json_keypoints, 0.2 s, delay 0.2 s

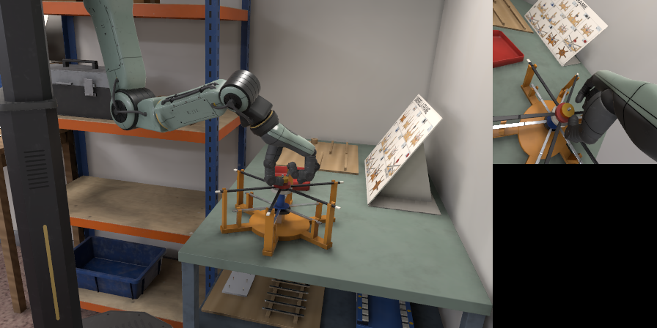R 403 -406 115, 4 -1 -100, 96 -29 4, 19, tips 20 29 129, 23 82 130, 8 53 89, -14 48 79. Base. Camera -127 -1138 470, 46 83 -32, 88 -48 3
{"arm": {"points": [398.6, -404.4, 235.4, 384.3, -400.3, 114.8, 421.4, -411.6, 116.2], "thumb": [20.4, 29.4, 128.6], "index": [23.1, 81.8, 130.2], "middle": [8.0, 52.7, 89.4], "ring": [-13.5, 48.2, 79.2]}, "base": [0.0, 0.0, 0.000]}

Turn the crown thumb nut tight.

{"arm": {"points": [402.9, -378.4, 234.9, 388.8, -375.5, 114.2, 426.2, -384.6, 115.8], "thumb": [23.4, 30.4, 128.6], "index": [23.1, 82.3, 130.4], "middle": [8.0, 52.7, 88.8], "ring": [-13.5, 48.4, 78.7]}}
